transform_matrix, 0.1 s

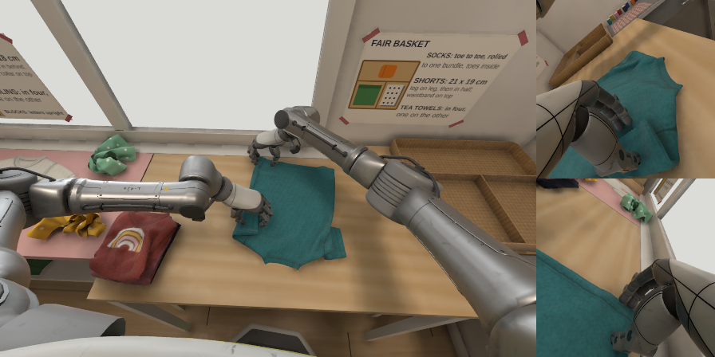R 699 114 858, 0 5 -100, 9 99 5, 43, tips 14 21 134, 25 80 135, 7 80 135, -11 81 131. L 453 109 865, 1 -5 -100, -15 99 -5, 40, tips 14 -23 134, 24 -79 135, 7 -79 135, -11 -79 131. Base. Head 9 52. Camera 131 14 1495, 61 9 -79, 15 -99 0
right matrix: -0.996 0.092 -0.001 0.699 0.092 0.994 0.051 0.114 0.006 0.051 -0.999 0.858; gripper: 0.043; thumb: 0.014 0.021 0.134; index: 0.025 0.080 0.135; middle: 0.007 0.080 0.135; ring: -0.011 0.081 0.131
left matrix: -0.989 -0.148 0.009 0.453 -0.148 0.988 -0.052 0.109 -0.001 -0.053 -0.999 0.865; gripper: 0.040; thumb: 0.014 -0.023 0.134; index: 0.024 -0.079 0.135; middle: 0.007 -0.079 0.135; ring: -0.011 -0.079 0.131
base: 0.000 0.000 0.000
head: 0.150 0.900

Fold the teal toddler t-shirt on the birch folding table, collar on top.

right matrix: -0.996 0.093 0.001 0.700 0.093 0.994 0.051 0.114 0.004 0.051 -0.999 0.855; thumb: 0.014 0.021 0.135; index: 0.025 0.079 0.135
left matrix: -0.989 -0.148 0.009 0.452 -0.148 0.988 -0.052 0.109 -0.001 -0.053 -0.999 0.861; thumb: 0.014 -0.022 0.135
